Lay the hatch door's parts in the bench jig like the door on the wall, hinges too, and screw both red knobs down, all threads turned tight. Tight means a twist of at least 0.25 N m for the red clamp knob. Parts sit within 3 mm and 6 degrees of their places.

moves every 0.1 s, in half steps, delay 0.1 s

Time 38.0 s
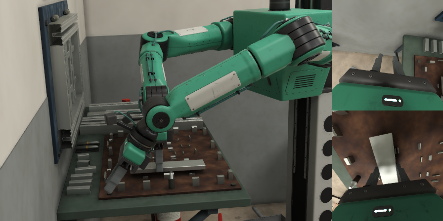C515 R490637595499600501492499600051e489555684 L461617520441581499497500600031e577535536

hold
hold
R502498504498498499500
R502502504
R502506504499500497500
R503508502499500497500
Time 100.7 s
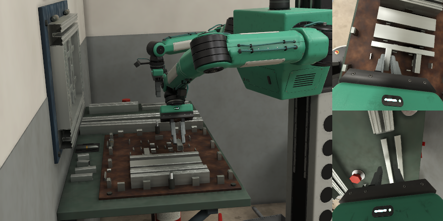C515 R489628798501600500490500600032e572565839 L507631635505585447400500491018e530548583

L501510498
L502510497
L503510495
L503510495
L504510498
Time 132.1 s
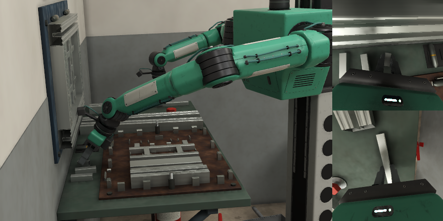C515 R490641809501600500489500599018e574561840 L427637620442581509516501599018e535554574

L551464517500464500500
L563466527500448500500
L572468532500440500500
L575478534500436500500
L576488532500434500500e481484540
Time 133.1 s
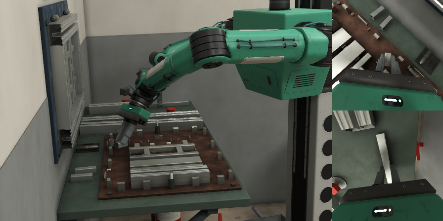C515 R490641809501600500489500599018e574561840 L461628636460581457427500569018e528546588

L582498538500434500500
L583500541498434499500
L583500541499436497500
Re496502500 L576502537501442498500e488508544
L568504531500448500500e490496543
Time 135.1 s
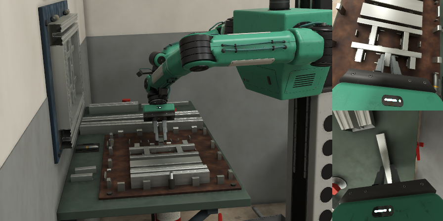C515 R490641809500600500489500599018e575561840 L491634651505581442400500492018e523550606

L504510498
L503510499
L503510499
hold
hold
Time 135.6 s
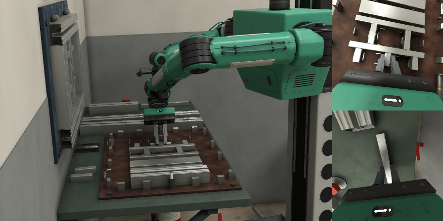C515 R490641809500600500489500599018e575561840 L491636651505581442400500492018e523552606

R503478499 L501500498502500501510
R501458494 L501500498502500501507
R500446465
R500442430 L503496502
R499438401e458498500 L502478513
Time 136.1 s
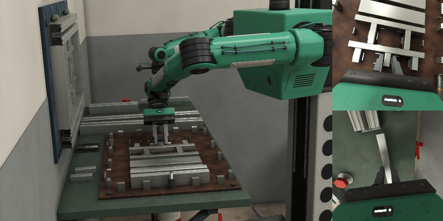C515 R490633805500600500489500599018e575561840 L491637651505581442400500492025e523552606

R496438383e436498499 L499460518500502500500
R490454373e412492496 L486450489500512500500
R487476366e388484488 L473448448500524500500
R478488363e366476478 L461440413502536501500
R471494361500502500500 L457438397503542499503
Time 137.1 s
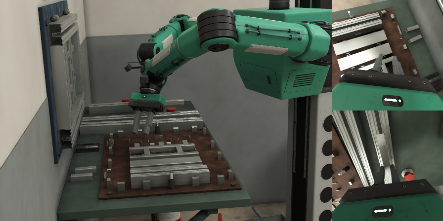C515 R483623739501600501490499600018e519550825 L474616617475582449410500545029e534532578

R518498361e381474391 L449498378501550498500
R521496361e389478382 L450498381501550498500
R521498361e399484374 L450498381501550498503
R511498362e411492365 L449498383503550499500
R504500362e424496359 L452500382503550499500
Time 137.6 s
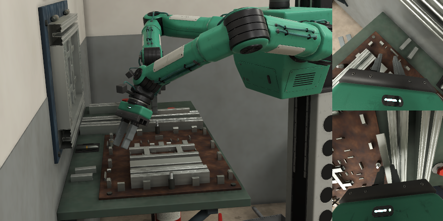C515 R487623703501600501490499600018e489544796 L460616586458584466439501579032e551530556

R498502361e436500354 L452496382500552500500
R497512365497502501500e451508361 L453498385500552500500
R496530379e464520371 L456498394500546500500
R496544397 L462500407500540500500
R496540425 L472502434500532500500
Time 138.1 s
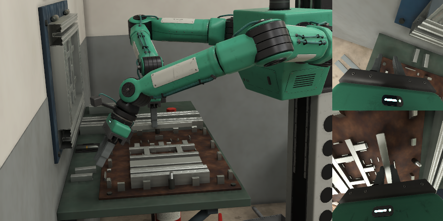C515 R487627669501600501491499600018e474545760 L448616556448585488477500597032e562537545

R497530454 L484512457500522500500
R498512480 L492506481
R500504496500500500500
L502496504
R501498503
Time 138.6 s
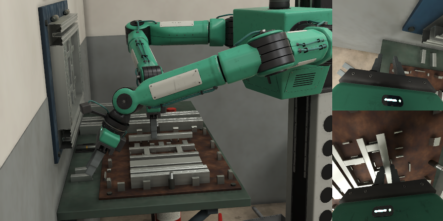C515 R486633660501600500491500600018e472549748 L445617548447585495490500600032e563543544

hold
L502498501500502500500
R500498504
R499498506
hold
hold
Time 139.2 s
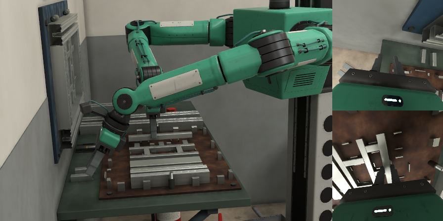C515 R486633661501600501491500600018e472549748 L445618548447585496491500600032e563543544

hold
R503500502
R503504502
R502508501
R502508501
R502510501
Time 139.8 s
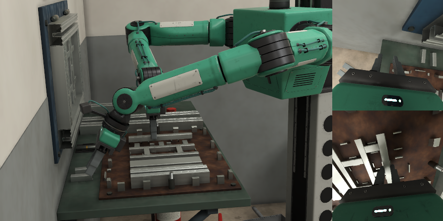C515 R486634661501600501491499600018e472550748 L445618548447585496491500600032e563543544

R503510499
R503510499
R503508499
R503508499
R502508501
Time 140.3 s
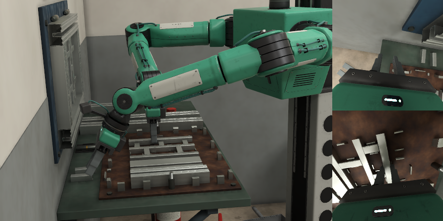C515 R486637661501600501491499600018e472552747 L445618548447585496491500600032e563543544

R502510501
R501508503
hold
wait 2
R502498501
hold
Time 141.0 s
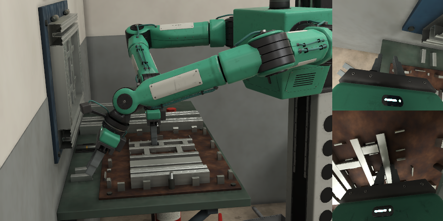C515 R486639660501600501491500600018e472553747 L445618548447585496491500600032e563543544

hold
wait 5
R502498501500500500510
R502498501500500500506
hold
hold
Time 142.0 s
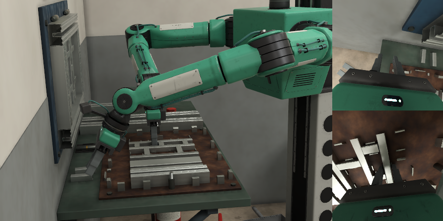C515 R486639660501600501491499600024e472553747 L445618548447585496491500600032e563543544

R502496501
R501480503
R497464498499500502500
R474458473498498508500
R449462446498496515500
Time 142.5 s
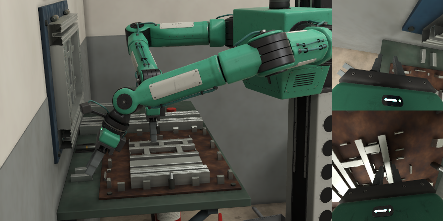C515 R485635660500600500491500600024e472551748 L445618548447585496491500600032e563543544

R423472419498496522500e499482425
R409486403496496526503e502486408 L502500501
R404494396497494528500
R401494393497494528503
R401496396496494530500e516514400
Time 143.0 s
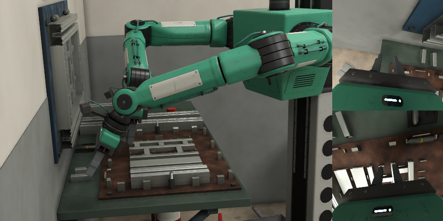C515 R461630633477597497486500599029e473548724 L445618548447585496491500600032e563544544

R402496399494494529500e521514399 Le492502505
R409496403495496527500e526516399
R419500414496496526500e531524406 Le492504505
R439504435497496521500
R459510459496496514503
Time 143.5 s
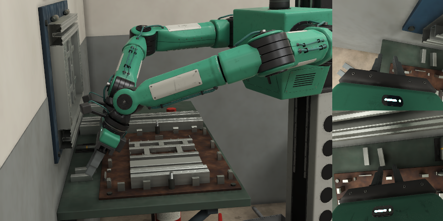C515 R440630611458591493483499598029e479551704 L445618547447585496491500600032e563543544

R481510481
hold
hold
hold
hold
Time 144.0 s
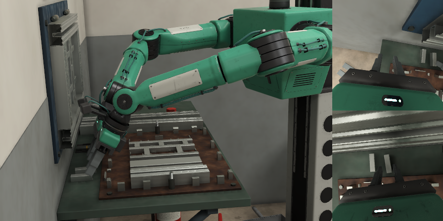C515 R436632607455589492481500598032e481554698 L445618548447585496491500600032e563543544

hold
R490518501
R481538500499502502500
R478544501
R481534500
R490520501
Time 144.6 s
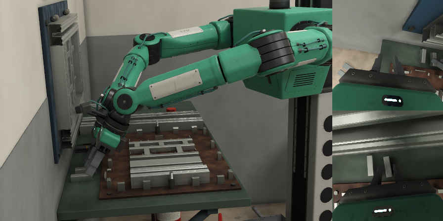C515 R433639606454588492482500598032e483560696 L445618547447585496491500600032e563543544

hold
hold
R501496503500500500478
R501498503
hold
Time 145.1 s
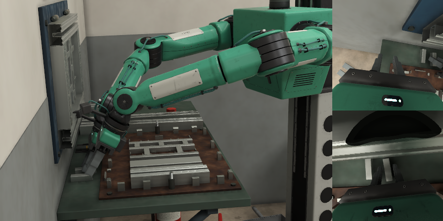C515 R432641606454588492482500598028e483561695 L445618548447585496491500600032e563543544

hold
hold
hold
R510486503
R516470508500498500500e494478510
R523446521500488500500e480460537
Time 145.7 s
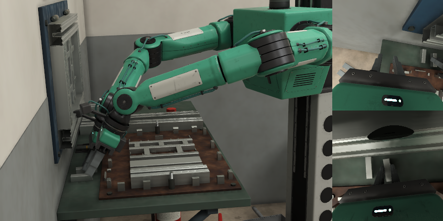C515 R433639606454588492482500598018e483561696 L445618547447585496491500600032e563543544

R528436538500476500500e470448566
R542448563500458500500e461452603
R555470582500444500500e463462627 Le492504505
R564488592499438497500e471474634
R565494593499436497500e482480631
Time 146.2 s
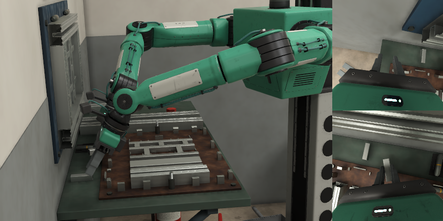C515 R443628620459588477451500587018e475548717 L445618548447585496491500600032e563543544

R567498594501436498500
R567498594500436500500
R567498594500436500500
R569498595500436500500e514488616
R569500595500436500500e520486606
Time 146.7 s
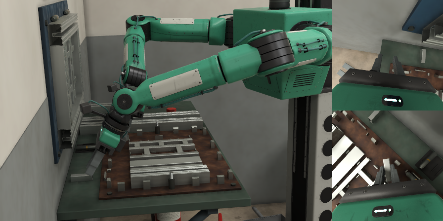C515 R462628647480588457409500542018e474543756 L445618548447585496491500600032e563543544

R569500595500436500500
R563504589501442498500
R556508578501448498500
R541516555500462500500
R528522535500476500500
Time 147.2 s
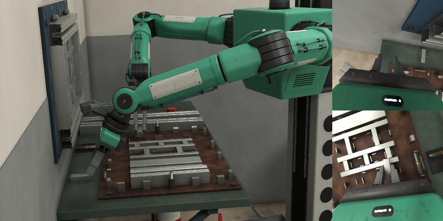C515 R475629666501588453400501499018e479543776 L445618548447585495491500600032e563543544

R513516517500488500500
hold
R502498501
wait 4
R503498499
hold
hold
hold
R503502499e496496491
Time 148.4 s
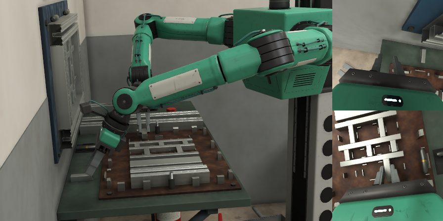C515 R478632669505588453400501491018e481545780 L445618548447585495491500600032e563543544

R503506499
R502508501
R502510501
R502510501
R503510499
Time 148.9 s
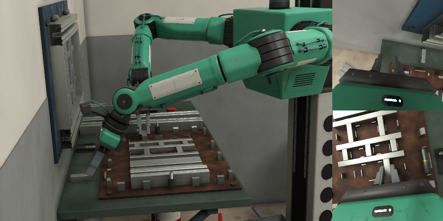C515 R478634669505588453400501491018e480545779 L445618548447585495491500600032e563543544

R502510497
R502510497
R501510498
R502510501
R502510501
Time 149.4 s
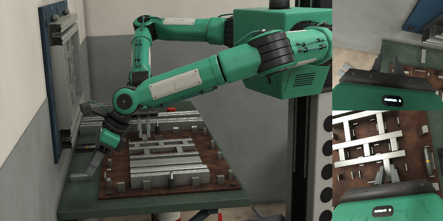C515 R478637669505588453400501491018e480547778 L445618548447585495491500600032e563543544

R503506499
R503502499
hold
hold
R502502501501500498510 L497498524
R502502501501500498507 L492498551
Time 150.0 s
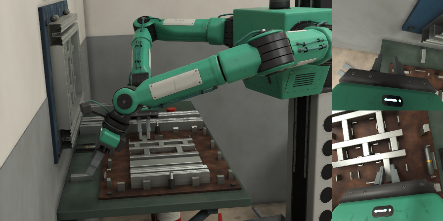C515 R478638669505588453400501491022e479548778 L445618548447585495491500600032e563543544

L484496584
R502496504 L482498604
R503478511 L479508620
R500458523502502501500 L480520623
R488448547503510502500e522472541 L481536612498500499500
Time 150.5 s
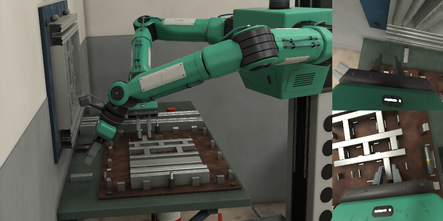C515 R478636670505588453400501491025e480547779 L439619572447585495491500600032e555541551

R476448567507520500500e530466558 L486546592
R465448589510530499500 L490544567
R460448602511538497514 L494532541
R457460614512542496500 L499518521
R454472619511544493515e559496573
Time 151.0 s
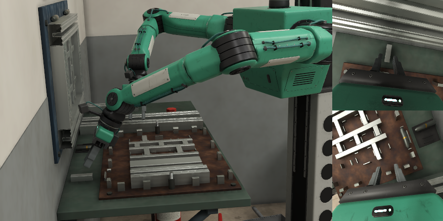C515 R469623691495591460401502515039e490540796 L435629591448585494491501600032e544544561

R452488623512544491500e557502567
R452496623512544488514e554508558
R452500625512546488500e548512548
R453500624512546488500e548516545
R453498624512546491500e543524537
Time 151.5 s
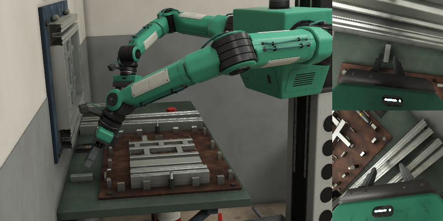C515 R456621723490596472416507553068e505542814 L435629591448585494491501600032e543545562

R453498624512544491500
R455498625512544488500
R455498625512546488500
R453498624512546488500
R454500622512544491500
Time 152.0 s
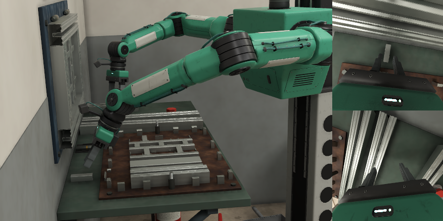C515 R442621758492599487448507585068e517547823 L435629591448585494491501600032e543545562

R456498623512544491500
R457498621512544491500e492494493
R461498612511542490500e486486489
R464498598510536492500e478492487
R476504572507526492500e479496485
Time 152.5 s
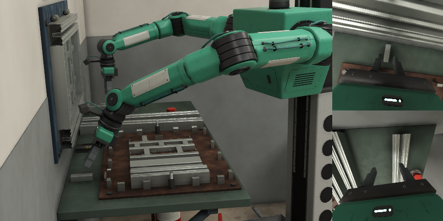C515 R430621788498600498483502599068e516546823 L435629591448585494491501600032e543545562

R484510546505518496500
R492506521
hold
hold
hold
